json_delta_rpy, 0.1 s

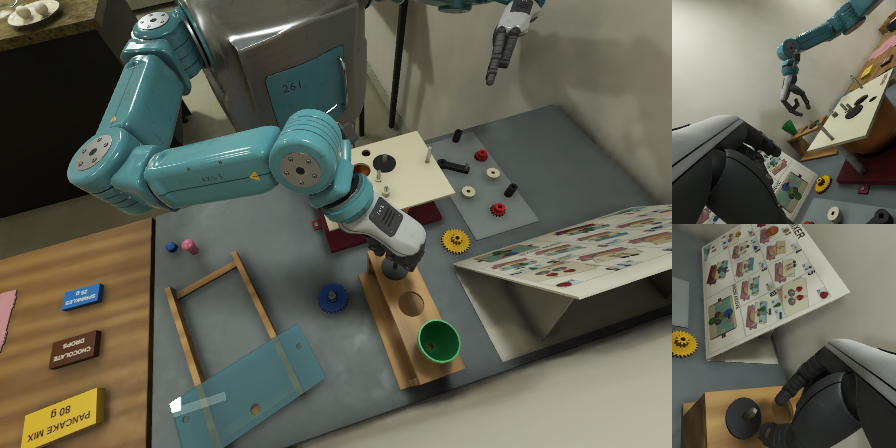R 609 -105 175, 0 0 -100, 87 50 0, 11, tips 15 29 124, 16 66 125, 6 44 74. L 404 293 192, 29 -41 -87, -50 71 -50, 70, tips 15 11 123, 15 -105 124, 6 -44 78. Base. Camera 741 -244 603, -46 20 -87, 52 85 -8

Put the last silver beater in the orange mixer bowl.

{"right": {"grip": 0.11}, "left": {"grip": 0.75, "middle": {"middle_x": 0.4, "middle_y": -0.6, "middle_z": -1.2}}}
